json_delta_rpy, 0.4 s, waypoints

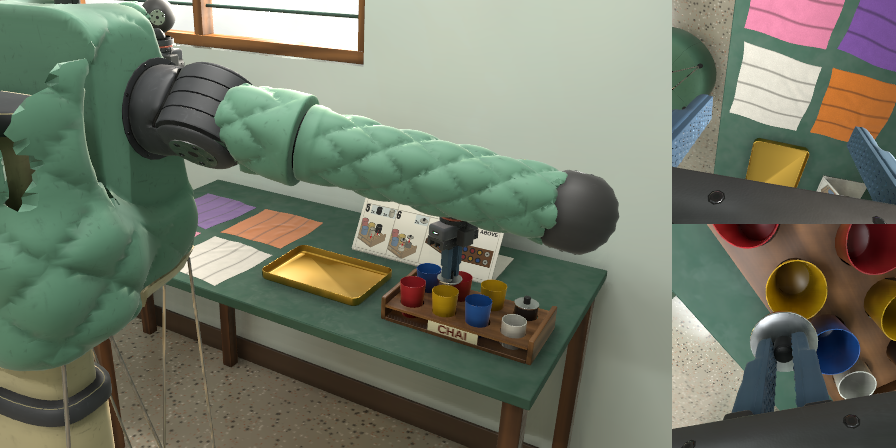R 593 -479 941, 0 0 -100, 91 -42 -1, 15. L 679 360 1224, 0 0 -100, 100 -7 0, 110. Base. Camera -738 -871 1626, 82 42 -39, 46 -89 1

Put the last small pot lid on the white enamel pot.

{"right": {"position": {"x": 13.2, "y": -135.1, "z": -10.6}, "rotation": {"roll": -0.2, "pitch": -0.1, "yaw": 0.0}, "grip": 0.09}, "left": {"position": {"x": 0.1, "y": -0.3, "z": 0.1}, "rotation": {"roll": 0.0, "pitch": 0.0, "yaw": 0.1}}}
